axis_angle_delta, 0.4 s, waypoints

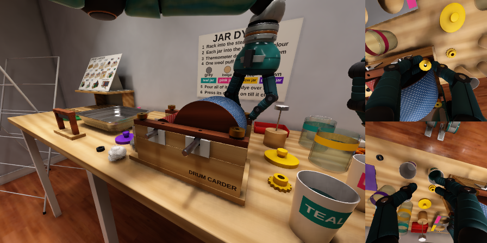R 399 -91 1049, 0 4 -100, -29 95 4, 36, tips 0 -27 145, 12 26 146, -12 26 147. L 542 67 1010, 4 4 -100, -31 -95 -5, 18, tips 0 18 146, 12 -15 147, -12 -18 147. Base. Head 30 17. Camera 189 46 1082, 83 47 -30, 50 -87 0

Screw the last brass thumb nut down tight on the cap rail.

right position: 0.0 0.0 0.0; rotation: 0.41 0.72 0.57 0.6; gripper: 3.5; thumb: 0.0 0.1 -0.1; index: 0.0 0.0 0.0; middle: 0.0 0.0 0.0
left position: -0.1 0.0 0.0; rotation: 0.00 0.00 -1.00 15.1; gripper: 0.0; thumb: 0.0 -2.9 -1.5; index: 0.0 2.2 -1.1; middle: 0.0 2.3 -1.1
base: -0.1 -0.1 0.0
head: -0.3 0.0
